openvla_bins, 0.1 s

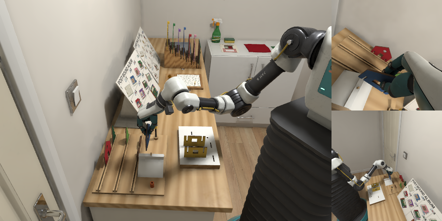R -73 83 992, -3 82 58, -100 -6 4, 0, tips 16 39 124, 24 53 125, 7 53 126, -10 42 56, -22 41 52. Base. Camera 810, 0 -82 -57

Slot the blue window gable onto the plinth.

129 128 128 128 128 128 0 129 128 128 128 128 128 128 128 128 128 128 128 128 128 128 124 136 121
